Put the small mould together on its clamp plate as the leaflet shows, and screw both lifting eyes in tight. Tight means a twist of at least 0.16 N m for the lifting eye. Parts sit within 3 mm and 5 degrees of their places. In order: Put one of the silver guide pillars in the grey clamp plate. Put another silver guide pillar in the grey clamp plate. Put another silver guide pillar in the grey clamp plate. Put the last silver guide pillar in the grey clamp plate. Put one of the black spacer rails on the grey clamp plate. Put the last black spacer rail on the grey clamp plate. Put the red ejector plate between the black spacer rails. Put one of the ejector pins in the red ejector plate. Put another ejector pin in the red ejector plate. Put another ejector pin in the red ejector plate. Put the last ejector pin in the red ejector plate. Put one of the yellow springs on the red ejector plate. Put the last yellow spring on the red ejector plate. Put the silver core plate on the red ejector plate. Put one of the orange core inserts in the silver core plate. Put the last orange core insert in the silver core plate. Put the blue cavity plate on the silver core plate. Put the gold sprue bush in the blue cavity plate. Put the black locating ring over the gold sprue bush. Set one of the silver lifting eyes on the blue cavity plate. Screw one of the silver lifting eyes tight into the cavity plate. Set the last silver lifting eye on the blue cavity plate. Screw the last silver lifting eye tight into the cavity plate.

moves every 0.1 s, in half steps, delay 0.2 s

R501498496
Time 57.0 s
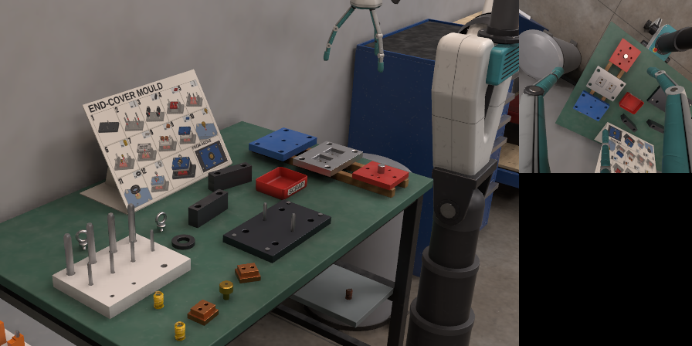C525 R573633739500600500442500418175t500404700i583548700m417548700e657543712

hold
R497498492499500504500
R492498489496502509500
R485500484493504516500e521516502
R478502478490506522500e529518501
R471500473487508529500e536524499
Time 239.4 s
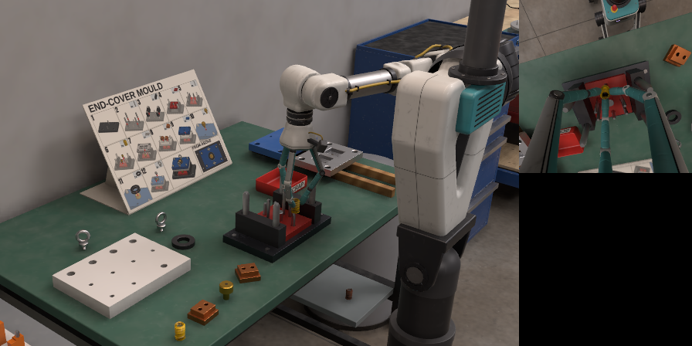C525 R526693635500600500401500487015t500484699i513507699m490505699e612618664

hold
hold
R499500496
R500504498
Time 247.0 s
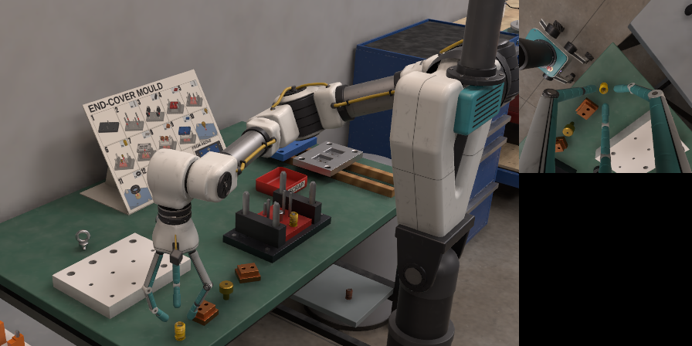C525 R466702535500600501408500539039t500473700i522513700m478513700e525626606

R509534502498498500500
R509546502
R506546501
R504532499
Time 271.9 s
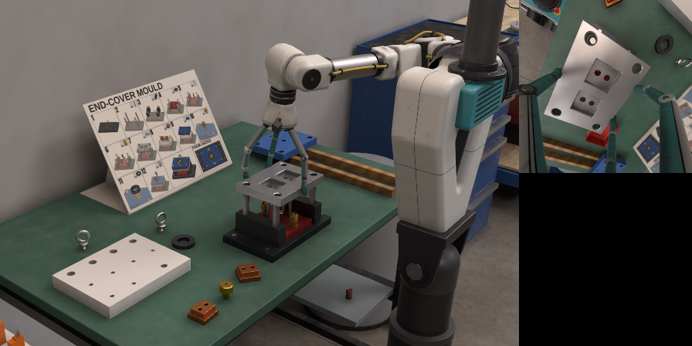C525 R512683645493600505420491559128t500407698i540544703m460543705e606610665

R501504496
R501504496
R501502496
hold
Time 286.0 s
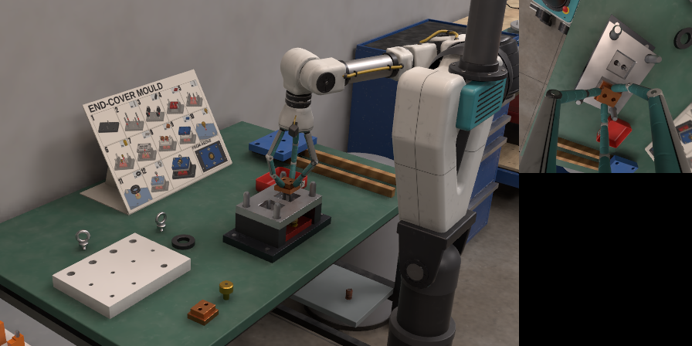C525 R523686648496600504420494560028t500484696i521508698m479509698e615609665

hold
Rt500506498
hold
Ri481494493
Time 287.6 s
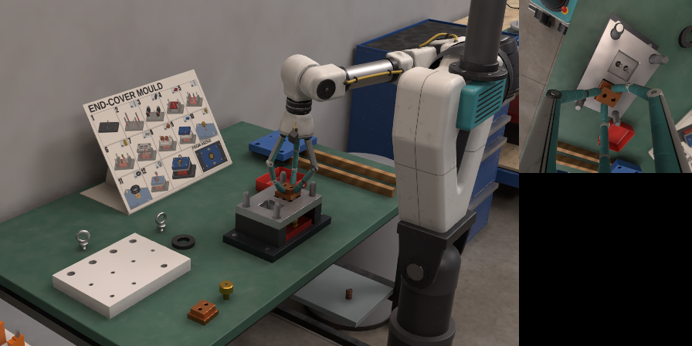C525 R523690647496600504421495562028t500484696i521508698m479509698e615611665

R503500495
R503502495
R503506495t500506499
R503510495i481493493m519493494
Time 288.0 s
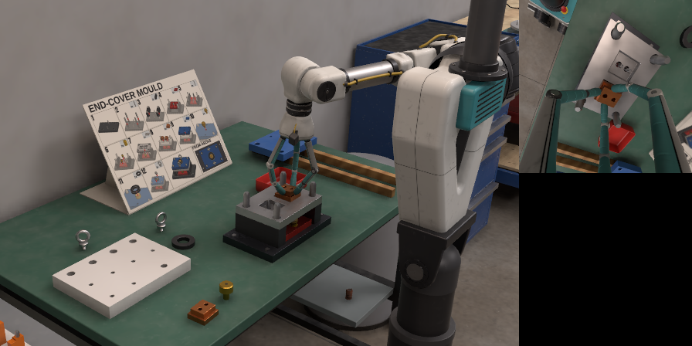C525 R524691647496600504421494562027t500485696i521508698m479509698e615611665

R501512496t500505499
R501512496i481492493
hold
hold
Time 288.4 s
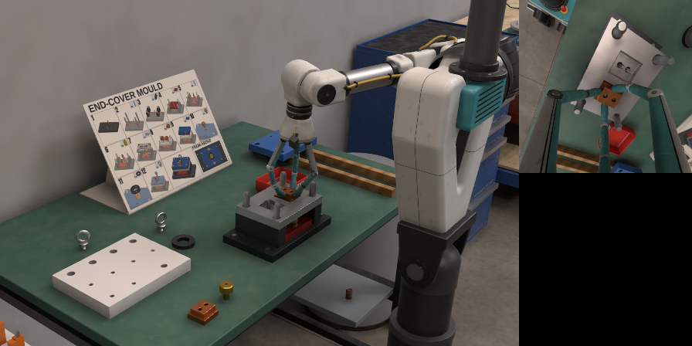C525 R524693647496600504421494562027t500485697i521508698m479509698e615612665

hold
R502500498t500503499i490496497m510497497
Rt500501500i500500501m500500501
Rt500499500i501501500m499501500
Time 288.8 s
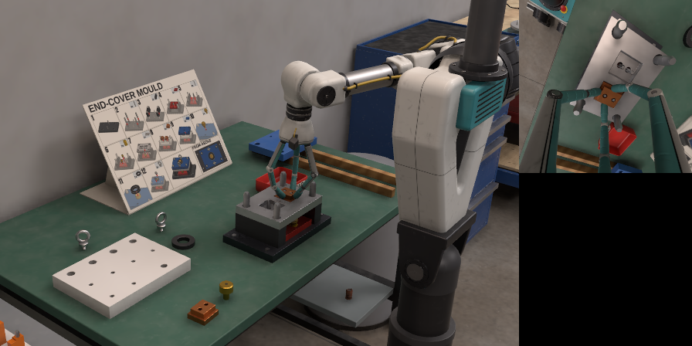C525 R524693647496600504421494562028t500484697i521508698m479509698e615612665

Rt500498500i501501500m499501500
Rt500497500i501501499m499501499
R499498496t500497500i502501500m498501500
Rt500489501i507507500m492506500
Rt500485502i507507501m494506501
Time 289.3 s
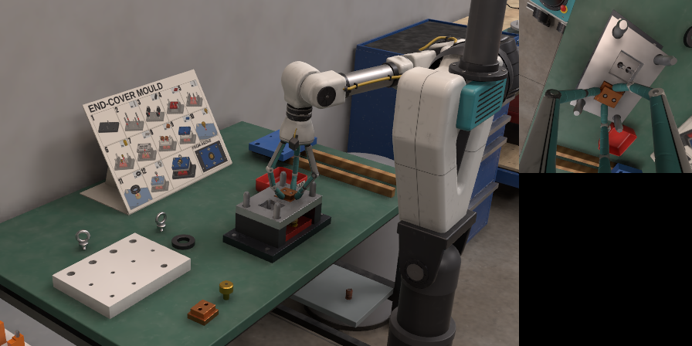C525 R524693647496600504421494562034t500481697i524509698m477511698e616612665

Rt500484503i504505501
Rt500487503
Rt500489502i499501501
hold
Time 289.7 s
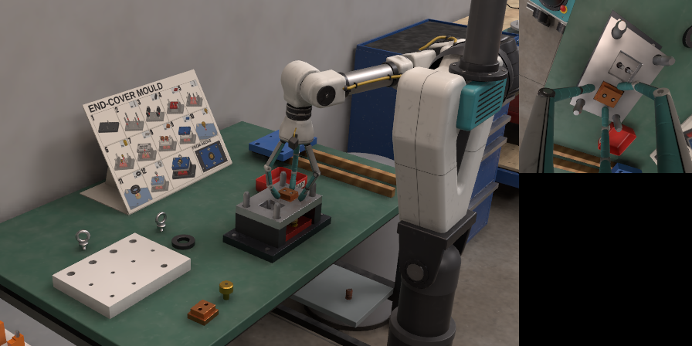C525 R523693647496600504421494562054t500467699i530516699m471516699e615612665

hold
hold
R503474495
R500446492500498500500t500493501i502501500m498502500
R485420469500482502500t500498500
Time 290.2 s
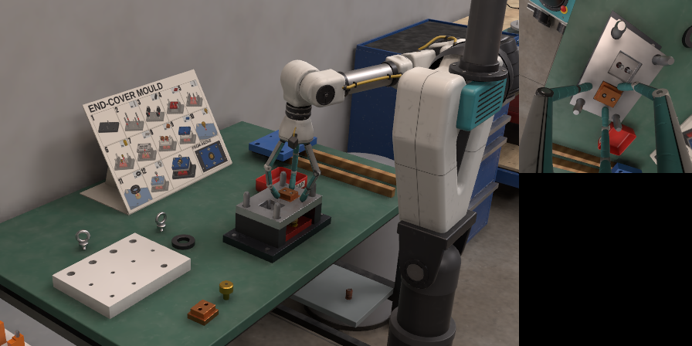C525 R524692647496600503421495562058t500461700i529517700m471516699e615612665

R469418437500464500500t500504499e459474507
R452442404502446500500t500505499i501501500e431486505
R439468385502440500500t500504500
R434488371500436500500
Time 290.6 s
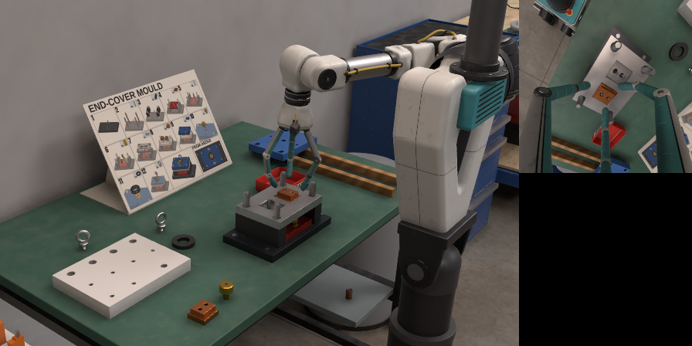C525 R520680639495600503413494548060t500462699i531518700m469518699e610609666

R434494369500436498500t500501500
R433496367500434498500
R433498367500434500500
R433498367500436500500e384508467
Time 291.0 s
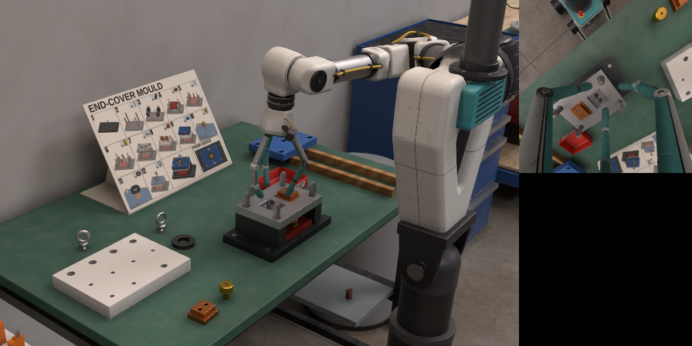C525 R509679618495600501401495513059t500464699i531518700m469518699e590611664

R435498367500436500500
R433496367498436500500
R433498367498434500500
R433498367498434500500
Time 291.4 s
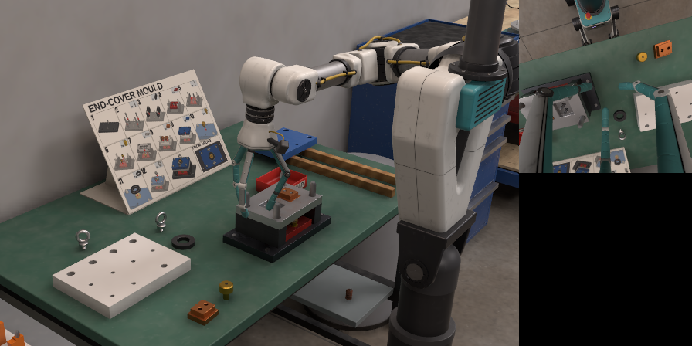C525 R498679596495600499403495476059t500464699i531518700m469518699e569613656

R433498367500436500500
R433498367500436502500
R434502369500436502500
R439520376498436500500
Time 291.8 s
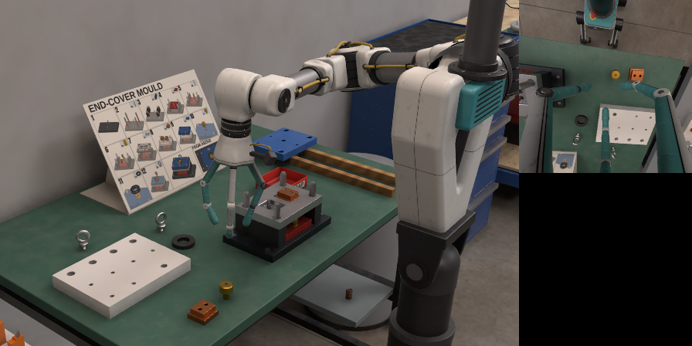C525 R486679575496600497419495442059t500464699i531518700m469518699e550613644

R447544391498438500500e427510422
R464582424498456500500
R480608457
R494614483
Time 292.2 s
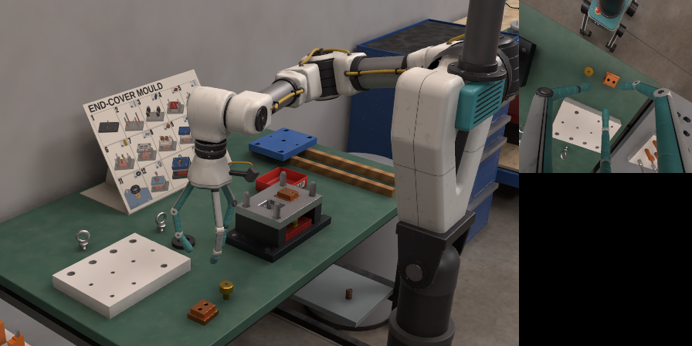C525 R477685556498600496443495418059t500464699i531518700m469518699e536615631

R499600494
R502566498
R502534498500500502500
hold
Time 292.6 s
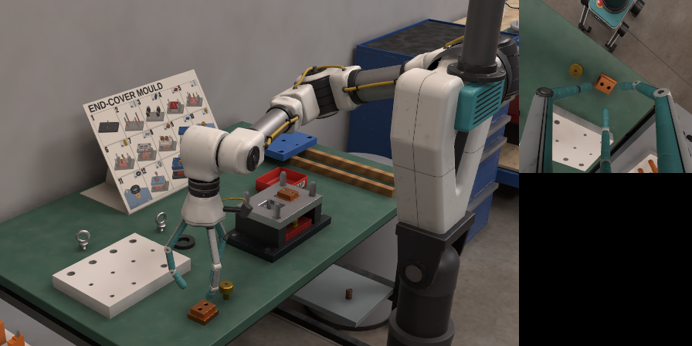C525 R476703554498600495446495416059t500464699i531518700m469518699e537623627

hold
hold
R503516497
R507534496500502502500
R507548496
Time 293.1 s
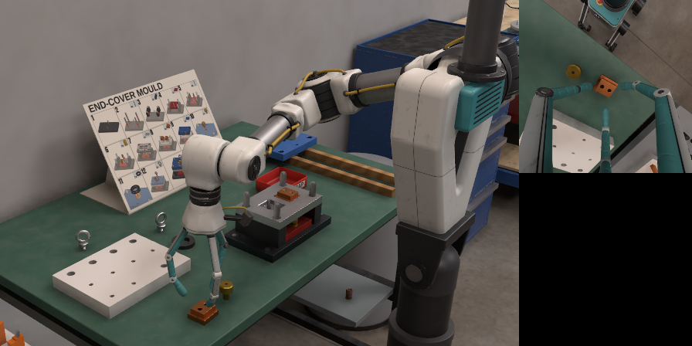C525 R476704554497600495446494416059t500464699i531518700m469518699e538624627

R503548497
R502532498500502500500
hold
R500504498
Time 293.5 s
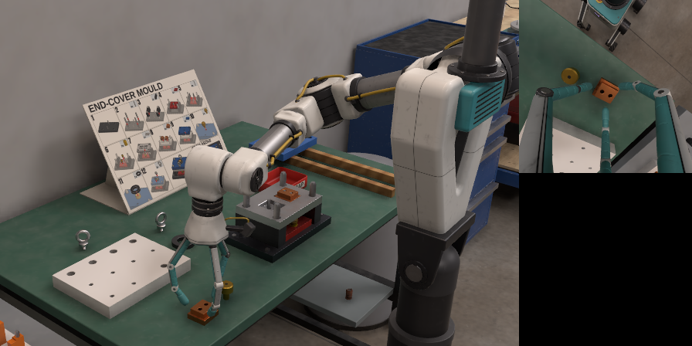C525 R477711554496600495445494417059t500464699i531518700m469518699e539629626

Rt500503500i497498500m502499500
Rt500508500i492495500m507496500
Rt500512500i489494500m510494500
Rt500511500i491495500m510494500
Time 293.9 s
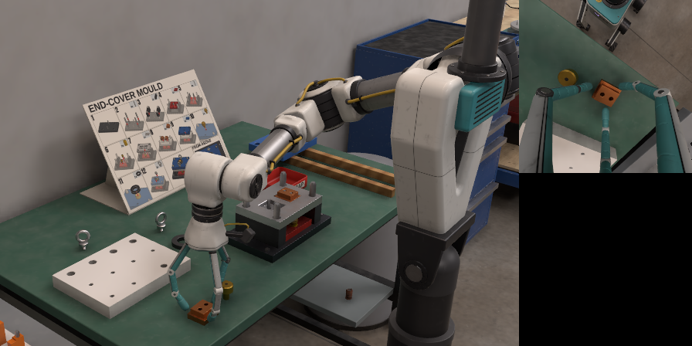C525 R477713554497600495445494417056t500466699i529517700m470518699e539629626

Rt500503499i495497498m504497499
Rt500506498i488493496m510494497
Rt500508497i485492494m514493495
Ri484492495
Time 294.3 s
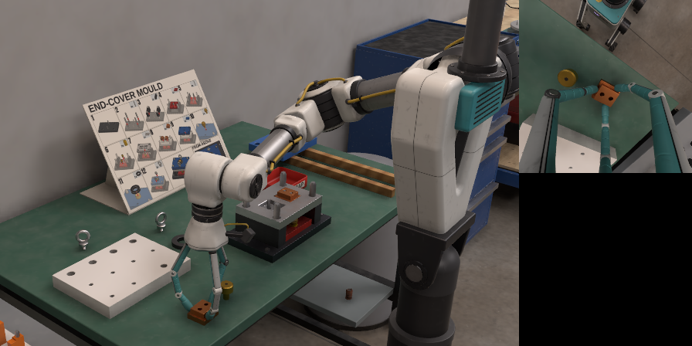C525 R477713554497600495445494417038t500477698i524512700m476512700e539629626

Rm515493495
Rt500507498
Ri483493495m516493495
Rt500509498i484493496m516493496
Rt500510498
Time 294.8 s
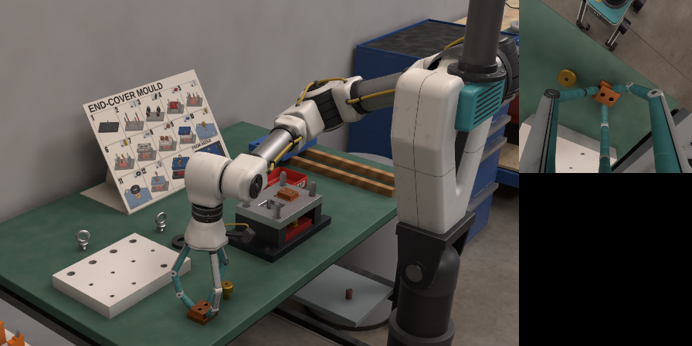C525 R477713554497600495445494417032t500479698i521509699m479510698e539629626

R502492498
R501482496i483493495m516493495
R499462496
R499438496t500509497i481491493m519492493
R500410498t500510497i479490493m521491493e487450515
R502380498
